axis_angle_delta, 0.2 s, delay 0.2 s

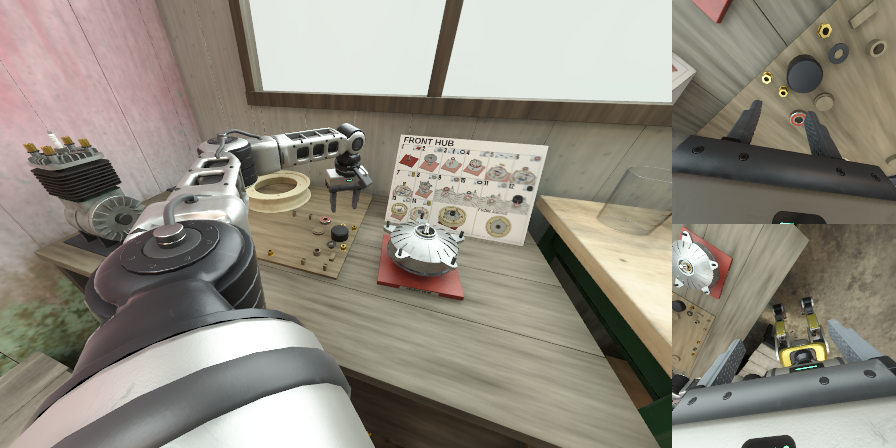R 341 25 488, 0 0 -100, 0 -100 0, 110. L 412 585 101, 3 14 -99, -97 23 0, 57. Base. Head 60 35. Camera 85 76 449, 42 71 -57, 86 -51 0

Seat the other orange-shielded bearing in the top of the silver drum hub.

right position: 0.0 0.0 0.0
left position: -2.6 6.6 -4.0; rotation: -0.85 0.21 0.49 8.1
head: -0.1 0.0
